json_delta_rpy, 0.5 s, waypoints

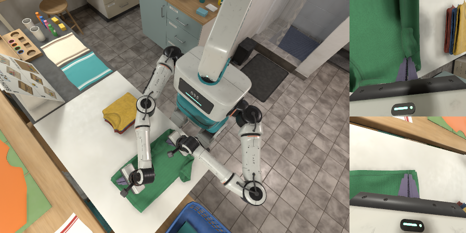R 642 -12 25, 40 -41 -82, -18 -91 37, 3. L 314 17 27, 0 -47 -88, 0 -88 47, 4. Base. Camera 553 207 980, -35 -26 -90, -70 71 7

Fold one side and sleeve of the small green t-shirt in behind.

{"right": {"position": {"x": 0.1, "y": -0.2, "z": 0.1}, "rotation": {"roll": -0.1, "pitch": 0.0, "yaw": -0.1}, "grip": 0.18}, "left": {"position": {"x": 0.1, "y": 0.0, "z": 0.0}, "rotation": {"roll": -0.1, "pitch": 0.0, "yaw": 0.0}, "grip": 0.20}}
